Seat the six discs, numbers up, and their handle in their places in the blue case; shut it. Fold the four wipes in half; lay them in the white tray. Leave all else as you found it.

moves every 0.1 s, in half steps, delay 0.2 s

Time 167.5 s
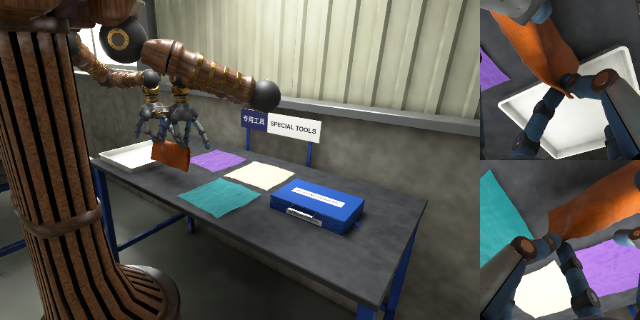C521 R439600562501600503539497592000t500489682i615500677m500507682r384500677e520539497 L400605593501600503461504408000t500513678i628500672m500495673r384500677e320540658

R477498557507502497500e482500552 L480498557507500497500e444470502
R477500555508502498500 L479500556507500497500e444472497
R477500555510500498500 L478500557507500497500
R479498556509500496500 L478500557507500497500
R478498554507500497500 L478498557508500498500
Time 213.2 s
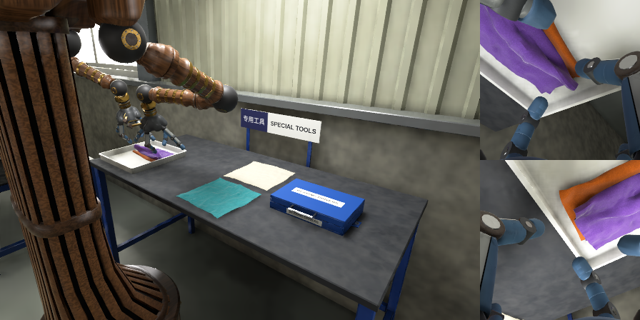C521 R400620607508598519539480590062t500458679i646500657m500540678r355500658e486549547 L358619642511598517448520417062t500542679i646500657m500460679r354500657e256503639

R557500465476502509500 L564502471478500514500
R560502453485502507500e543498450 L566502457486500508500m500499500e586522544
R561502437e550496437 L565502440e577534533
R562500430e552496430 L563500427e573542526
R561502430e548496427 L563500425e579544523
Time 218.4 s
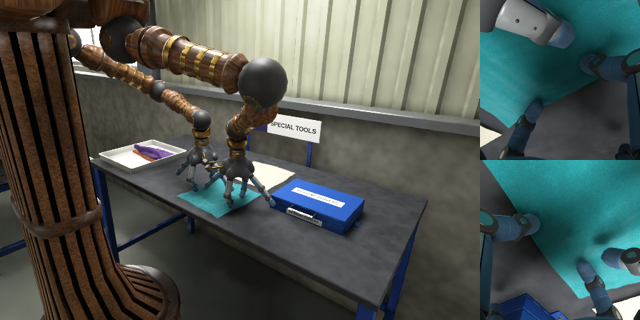C521 R499640506500600500542500591074t500453679i646500657m500547679r355500658e513519416 L462640539500600500447500415074t500547679i646500657m500454679r354500657e400553621

R497506499 L498506501
R498506501 L498506501
R498506501 L497506499
Rm500500501
R497506499t500502500i499500501m500498500 L498506501
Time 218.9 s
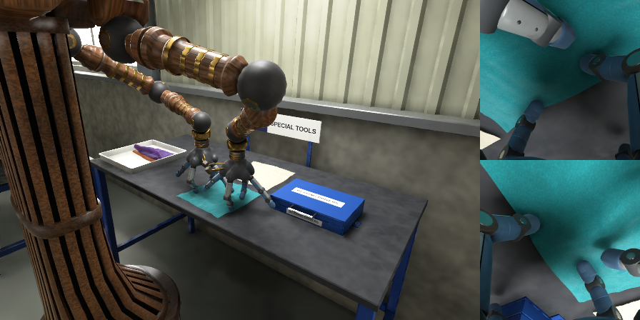C521 R499641506500600500542500591074t500453679i646500657m500547678r355500658e513520417 L462641539500600500447500415074t500547679i646500657m500454679r354500657e400554621

Rt500505499i495500505m500493499r505500504
Rt500507498i493500506m500490497r508500506
Rt500510497i492500506m500487496r508500506 Lt500497500m500502501
Rt500518494i492500506m500477492r508500506 Lt500492500m500507501
Rt500525489i492500506m500471486r508500505 Lt500488500m500511501
Rt500521491i492500505m500475488r508500505 Lt500494498i499500501m500507498
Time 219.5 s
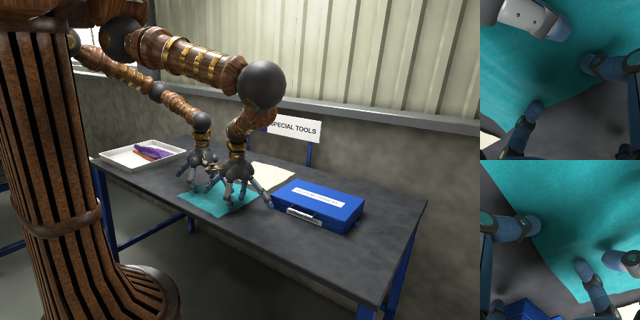C521 R499642506500600499542501591063t500456678i639500663m500539676r361500663e513520417 L462641539500600500447500415074t500547679i646500657m500454678r354500657e400554621

Rt500490507i511500491m500514509r488500491 Lt500484494i494500505m501524491r504500503
Rt500488511m500517514 Lt500476488i493500506m501537482r507500506
Rt500495509m500515512 Lt500475488i492500506m500536482r508500506
Rt500499504m500502504 Lt500485493i492500506m500521489r508500506
Rt500502502m500499502 Lt500516510i506500495m500479514r494500495
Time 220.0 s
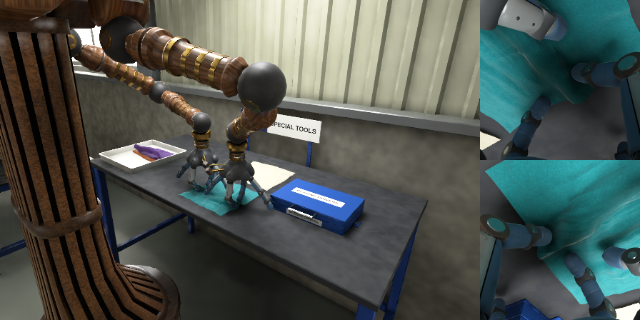C521 R499642507500600500542500591035t500472675i641500661m500527675r358500661e512521417 L462642539500600500447500415032t500527674i642500661m500476672r357500660e400554620

Rt500511499m500497499 Lt500516512m500478517
Rt500516496i494500505m500488494r506500505 Lt500509509m500483514
Rt500521492i492500506m500481489r507500506 Lt500493500i501500499m500506499r500500499
Rt500493501i501500499m500501502r499500499 Lt500483494i493500506m500520490r504500504
Rt500483505 Lt500477489m500531483r508500506
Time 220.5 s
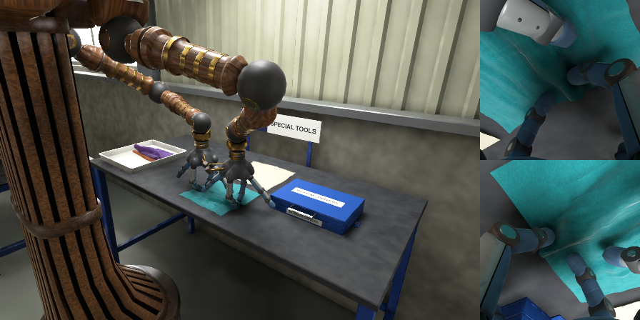C521 R499641506500600499542501591024t500480678i645500658m500524677r355500658e512520417 L462642539500600500447500415030t500526677i645500659m500476677r355500658e400554621

Rt500483506m500511507 Lt500508503i503500498m500491505r497500498
R497498499t500486505m500508504 Lt500516507m500482510
Rt500488505m500507504 Lt500517506m500479509
Rt500489504m500507503 Lt500511505m500489504
Rt500490504m500507503 Lt500509504m500491503
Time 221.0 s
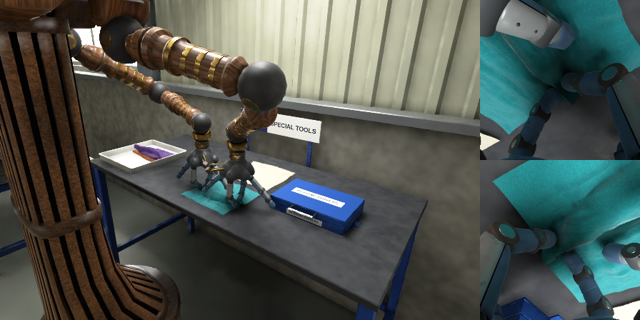C521 R499642507500600500542500591023t500479677i645500658m500522677r354500658e513521417 L462642540500600500447500415015t500518675i644500660m500483676r355500659e400554621

Rm500507503 Lm500492503
Rt500491504m500507503 Lt500508503m500492503
Rm500508503 Lt500508503
R497500497t500491504 L497500499t500509504m500492503
R497496497m500508503 L497494499
R498496501t500492504 L498494501m500493503
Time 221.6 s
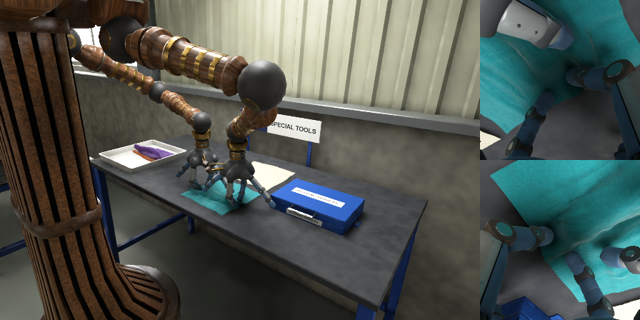C521 R499642507500600500542500591029t500475678i645500658m500524678r354500658e513521417 L462642539500600500447500415029t500524678i646500658m500476678r355500658e400554621

R500498504 L500498504m500498501
R502500504t500496502m500502501 L501500506t500501501m500502500
R503500505t500499501m500498499 L501500506t500499500m500503499
Rm500496498 Lt500497499m500504499
Rt500503499m500495498 Lt500495498m500503499
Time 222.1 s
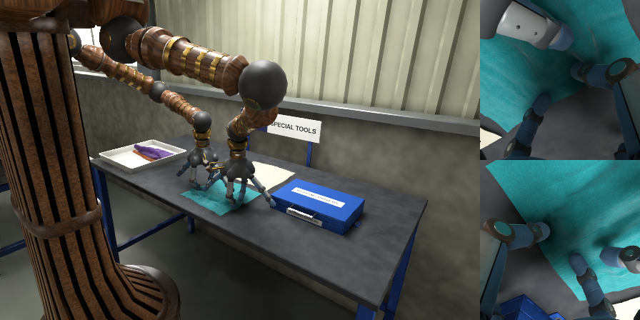C521 R500641508500600500542500591043t500468681i645500658m500531681r354500658e513520417 L463641540500600500447500415043t500532681i646500658m500470680r355500658e400553621

Rt500504499 Lt500495498
Rt500506498 Lt500496498
Rt500506498
Rt500505498m500495500 L498498501t500494499m500506499
Lt500495500
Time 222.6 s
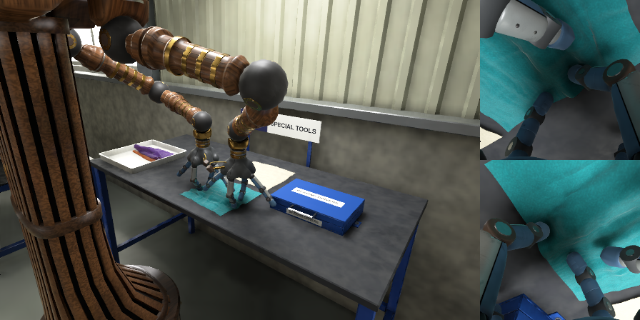C521 R500641508500600499542501591037t500470681i645500658m500526679r354500658e513520418 L463641541500600500447500415034t500527679i646500658m500473679r355500658e399554621

Rm500495500 Lt500495500m500506499
Rm500495500 L497498499t500495500m500505500
Rm500495500 Lt500495500m500504500
Rm500494500 Lt500495500m500505500
Rm500494500 Lt500495500m500505500
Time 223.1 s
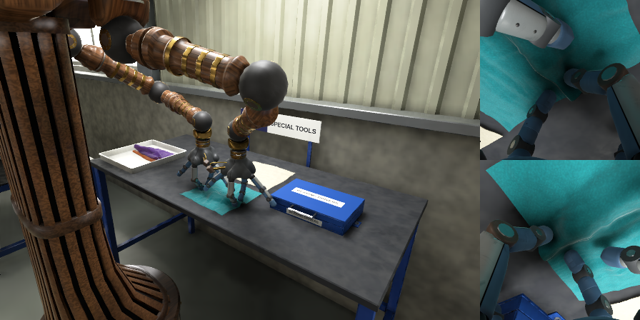C521 R500641508500600500542500591027t500474679i645500658m500521679r354500658e513520418 L463641541500600500447500415021t500520679i646500658m500480679r355500658e399553621

Rm500494500 Lt500495500m500505500
Rm500494500 Lt500495500m500505500
Rm500494499 Lt500495500m500505500
Rm500493499 Lt500495500m500506500
Rm500493501 Lt500495500m500506500
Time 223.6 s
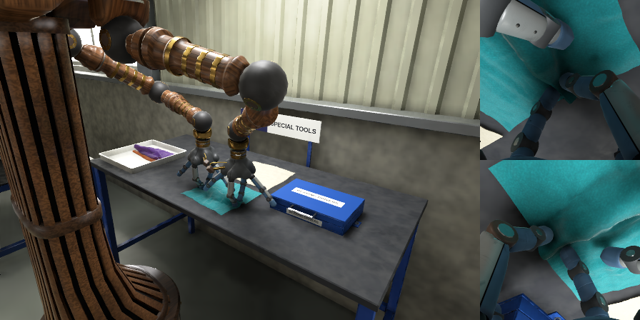C521 R500641508500600500542500591019t500475679i645500658m500513680r354500658e513520418 L463641541500600500447500415006t500512679i646500658m500486679r355500658e400553621

Rm500494502 Lt500494500m500508501
Rt500502500m500494500 Lt500492499m500508500
Rt500511495i497500502m500485489r503500503 Lt500486492i498500501m500518490r501500500
Rt500520489i494500505m500471478r508500506 Lt500474483i495500504m500534479r504500503
Rt500525484i492500506m500465471 Lt500465476i492500506m500546467r507500506
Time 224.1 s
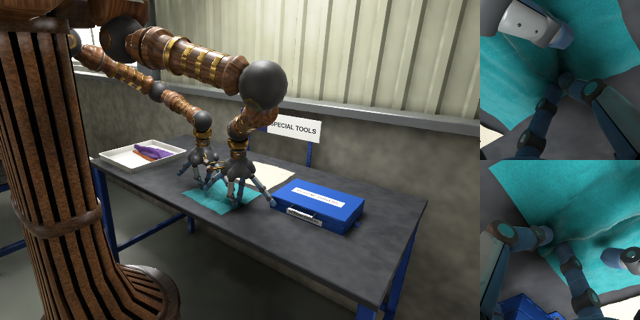C521 R500641508500600500542500591011t500475679i645500658m500506681r354500658e513520418 L463640541500600500447500415000t500511682i646500658m500491682r355500658e400553621

Rt500522486i492500506m500467474r508500506 Li492500506r507500505
Ri492500506r508500506 Li492500506r506500504
Ri492500505m500467474r508500505 Li492500505r505500504
Ri492500505r508500505 Li492500505r508500505
Ri492500505r508500505 Li492500505r508500505
